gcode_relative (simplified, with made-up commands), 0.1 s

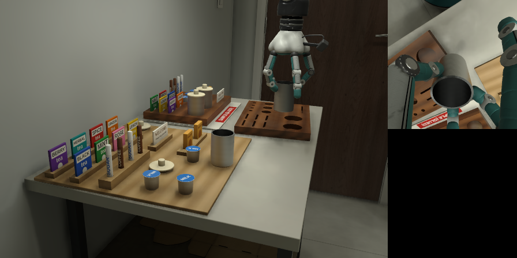R 437 -196 960, 0 1 -100, 99 12 0, 49, tips 0 -32 146, 92 -30 144, 19 26 146, -19 27 146, -92 -30 144. Base. Camera 329 819 1174, 33 -89 -33, -94 -35 1

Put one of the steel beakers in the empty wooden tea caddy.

G91 G1 X-6.9 Y-15.6 Z-11.4 A-0.1 B0.2 C-0.6 S34.9
